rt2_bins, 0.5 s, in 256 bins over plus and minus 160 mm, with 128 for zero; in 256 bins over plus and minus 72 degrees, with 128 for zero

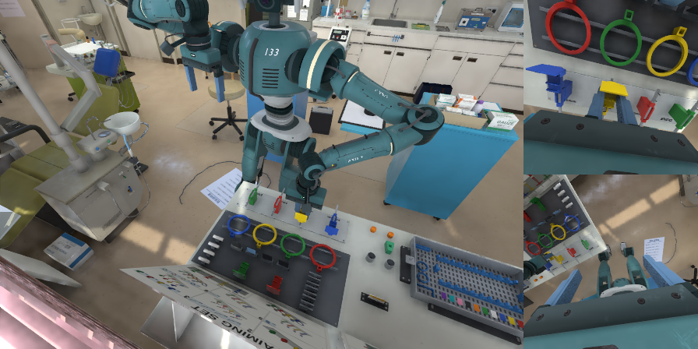R 352 -4 1228, 0 0 -100, 0 -100 0, 110. L 328 353 907, 0 0 -100, 27 -96 0, 21. Base. Camera 780 549 1533, -57 -46 -69, -63 78 0

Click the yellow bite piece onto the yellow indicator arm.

0 128 128 128 128 128 128 0 128 128 118 127 128 129 255 128 128 128
